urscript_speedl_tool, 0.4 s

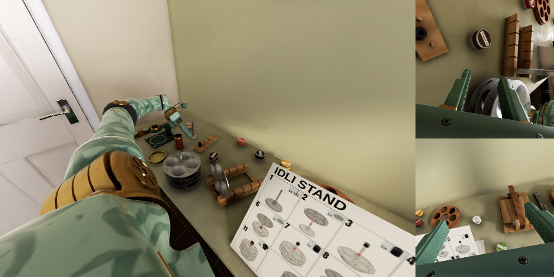R 455 83 -157, 63 50 60, 69 -1 -72, 110. L -99 387 606, 63 70 -34, 20 -57 -79, 39. Base. Head 59 34. Camera 538, 0 56 83, 100 0 0

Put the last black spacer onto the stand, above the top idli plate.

speedl(in_tool([0.000, 0.000, 0.000, 0.00, 0.00, 0.00]), a=5) # right
rq_move(0) # right
speedl(in_tool([0.066, -0.096, 0.058, 0.61, -0.27, 0.25]), a=5) # left
rq_move(165) # left
set_base([0.000, 0.000, 0.000])
set_head([0.00, 0.00])
